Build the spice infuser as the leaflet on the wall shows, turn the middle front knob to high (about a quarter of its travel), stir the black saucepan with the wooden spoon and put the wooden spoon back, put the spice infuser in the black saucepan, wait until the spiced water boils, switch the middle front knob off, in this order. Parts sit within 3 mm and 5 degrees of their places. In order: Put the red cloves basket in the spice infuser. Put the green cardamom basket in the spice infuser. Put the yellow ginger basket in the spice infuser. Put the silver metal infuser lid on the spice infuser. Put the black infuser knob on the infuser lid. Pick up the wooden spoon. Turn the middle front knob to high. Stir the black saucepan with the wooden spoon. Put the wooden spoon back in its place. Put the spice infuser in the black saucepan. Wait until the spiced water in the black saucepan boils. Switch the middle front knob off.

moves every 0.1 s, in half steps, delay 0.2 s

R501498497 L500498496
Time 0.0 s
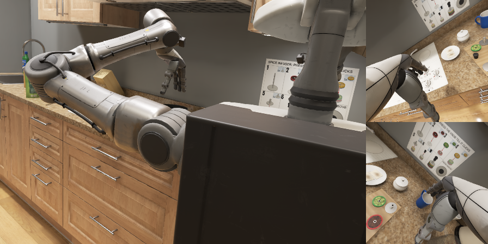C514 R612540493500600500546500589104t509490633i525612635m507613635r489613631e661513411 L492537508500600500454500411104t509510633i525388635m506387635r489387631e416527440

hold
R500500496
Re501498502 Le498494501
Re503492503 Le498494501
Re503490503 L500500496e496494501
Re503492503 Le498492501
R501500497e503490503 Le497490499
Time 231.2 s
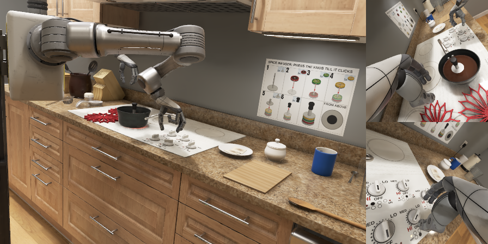C514 R491587563500600500600500501051t513517634i526584635m507584635r489543571e500498493 L424554662500600500403500525032t515473634i525425635m507425635r488425632e313491667

hold
hold
hold
hold
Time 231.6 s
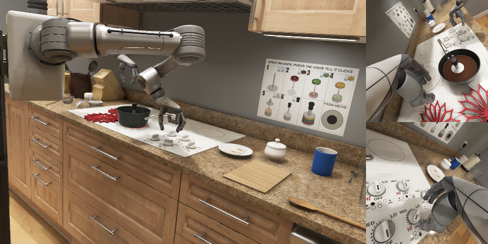C514 R491587563500600500600500501051t513517634i526584635m507584635r489543571e500498493 L424554662500600500403500525032t515473634i525425635m507425635r488425632e313491667

hold
hold
hold
hold
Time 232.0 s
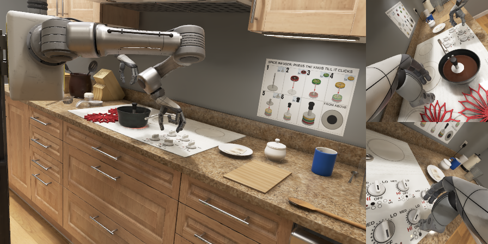C514 R491587563500600500600500501051t513517634i526584635m507584635r489543571e500498493 L424554662500600500403500525032t515473634i525425635m507425635r488425632e313491667

hold
hold
hold
hold
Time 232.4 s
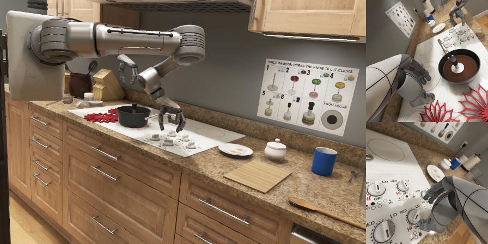C514 R491587563500600500600500501051t513517634i526584635m507584635r489543571e500498493 L424554662500600500403500525032t515473634i525425635m507425635r488425632e313491667

hold
hold
hold
hold
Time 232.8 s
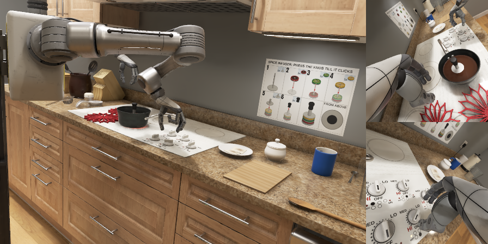C514 R491587563500600500600500501051t513517634i526584635m507584635r489543571e500498493 L424554662500600500403500525032t515473634i525425635m507425635r488425632e313491667

hold
hold
hold
hold
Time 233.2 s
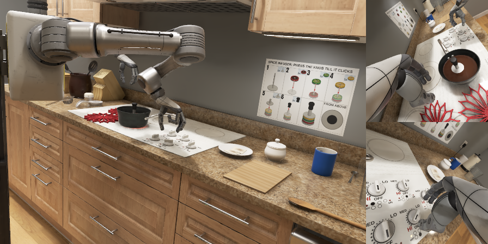C514 R491587563500600500600500501051t513517634i526584635m507584635r489543571e500498493 L424554662500600500403500525032t515473634i525425635m507425635r488425632e313491667

hold
hold
hold
hold
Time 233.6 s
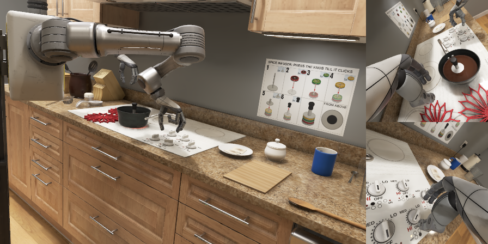C514 R491587563500600500600500501051t513517634i526584635m507584635r489543571e500498493 L424554662500600500403500525032t515473634i525425635m507425635r488425632e313491667

hold
hold
hold
hold
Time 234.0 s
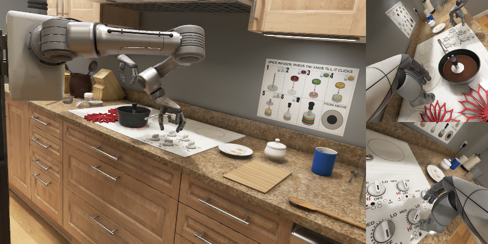C514 R491587563500600500600500501051t513517634i526584635m507584635r489543571e500498493 L424554662500600500403500525032t515473634i525425635m507425635r488425632e313491667

hold
hold
hold
hold
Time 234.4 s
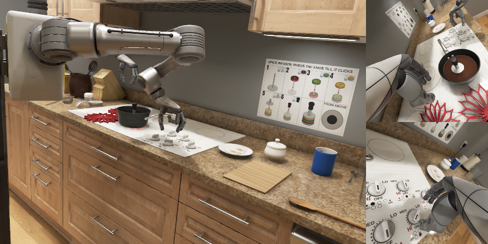C514 R491587563500600500600500501051t513517634i526584635m507584635r489543571e500498493 L424554662500600500403500525032t515473634i525425635m507425635r488425632e313491667

hold
hold
hold
hold
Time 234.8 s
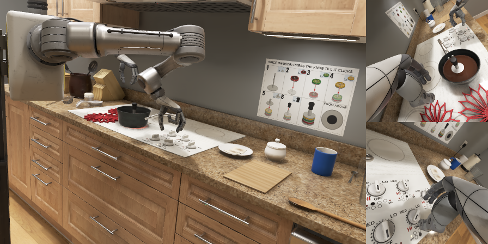C514 R491587563500600500600500501051t513517634i526584635m507584635r489543571e500498493 L424554662500600500403500525032t515473634i525425635m507425635r488425632e313491667

hold
hold
hold
hold
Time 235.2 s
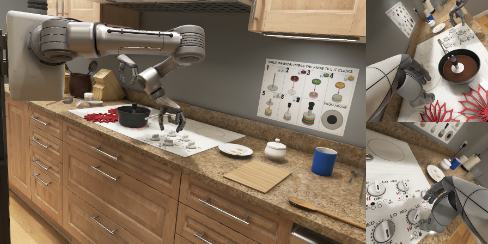C514 R491587563500600500600500501051t513517634i526584635m507584635r489543571e500498493 L424554662500600500403500525032t515473634i525425635m507425635r488425632e313491667

hold
hold
hold
hold
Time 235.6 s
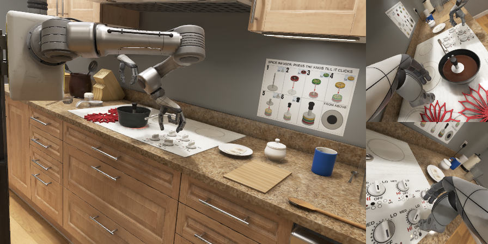C514 R491587563500600500600500501051t513517634i526584635m507584635r489543571e500498493 L424554662500600500403500525032t515473634i525425635m507425635r488425632e313491667

hold
hold
hold
hold
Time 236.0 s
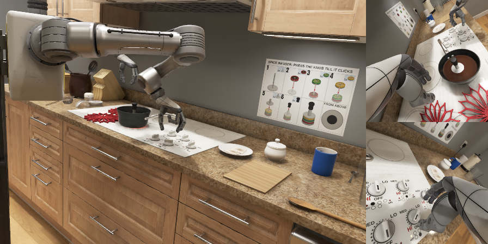C514 R491587563500600500600500501051t513517634i526584635m507584635r489543571e500498493 L424554662500600500403500525032t515473634i525425635m507425635r488425632e313491667

hold
hold
hold
hold
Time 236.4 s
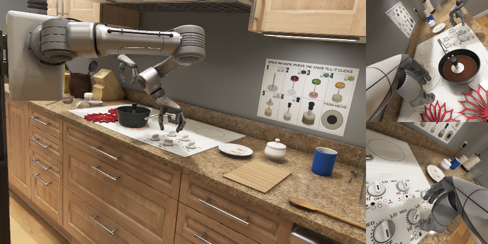C514 R491587563500600500600500501051t513517634i526584635m507584635r489543571e500498493 L424554662500600500403500525032t515473634i525425635m507425635r488425632e313491667

hold
hold
hold
hold
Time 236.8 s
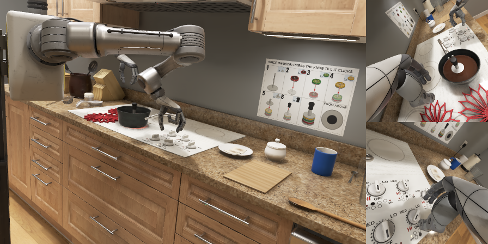C514 R491587563500600500600500501051t513517634i526584635m507584635r489543571e500498493 L424554662500600500403500525032t515473634i525425635m507425635r488425632e313491667

hold
hold
hold
hold
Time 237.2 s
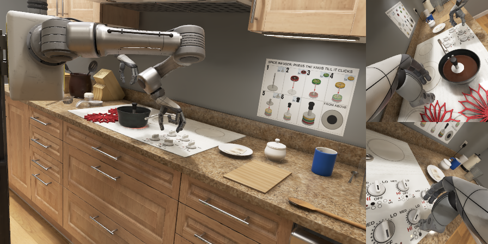C514 R491587563500600500600500501051t513517634i526584635m507584635r489543571e500498493 L424554662500600500403500525032t515473634i525425635m507425635r488425632e313491667

hold
hold
hold
hold
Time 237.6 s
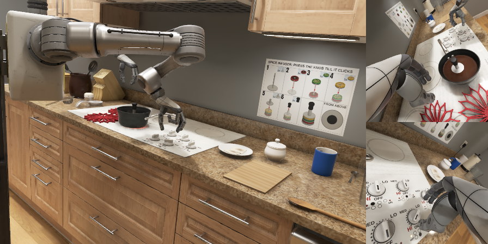C514 R491587563500600500600500501051t513517634i526584635m507584635r489543571e500498493 L424554662500600500403500525032t515473634i525425635m507425635r488425632e313491667

hold
hold
hold
hold
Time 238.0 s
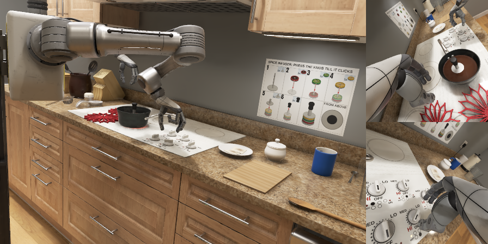C514 R491587563500600500600500501051t513517634i526584635m507584635r489543571e500498493 L424554662500600500403500525032t515473634i525425635m507425635r488425632e313491667

hold
hold
hold
hold
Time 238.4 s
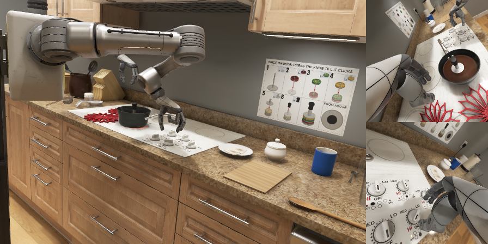C514 R491587563500600500600500501051t513517634i526584635m507584635r489543571e500498493 L424554662500600500403500525032t515473634i525425635m507425635r488425632e313491667

hold
hold
hold
hold
